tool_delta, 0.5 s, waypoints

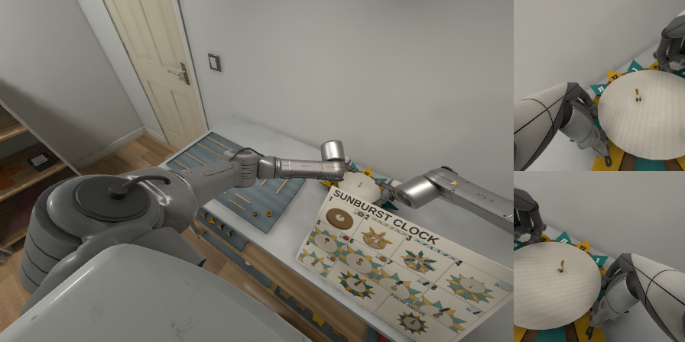R 502 659 430, -11 99 9, 66 0 75, 16, tips 16 28 122, 17 74 123, 7 47 80, -11 44 72. L 371 661 546, 10 99 -10, -66 -1 -75, 16, tips 16 -28 122, 17 -74 123, 7 -47 80, -11 -43 72. Base. Head 35 48. Camera 1548, 0 75 66, 100 0 0

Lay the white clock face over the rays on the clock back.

R494500501500500499498t500500500i501498500m500501500r500500500 L494500500500500500499t500499500i500501500m500500500r500500499 B500500500 E500500
